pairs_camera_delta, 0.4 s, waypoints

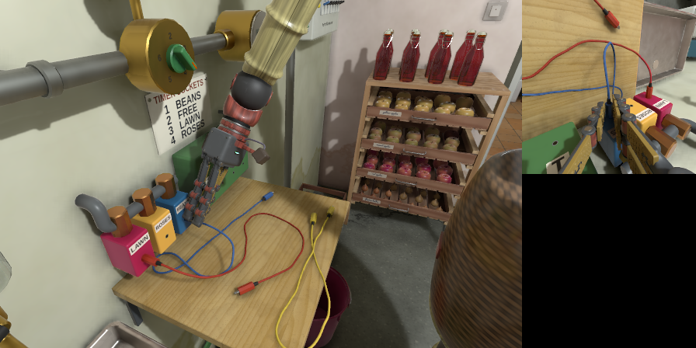R -131 83 595, -40 91 9, -36 -7 -93, 13. Camera 464, -3 -86 -52

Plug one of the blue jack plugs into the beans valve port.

position x=-2 y=-1 z=+1 rotation rx=+0.4 ry=+0.4 rz=+0.5 grip=-13
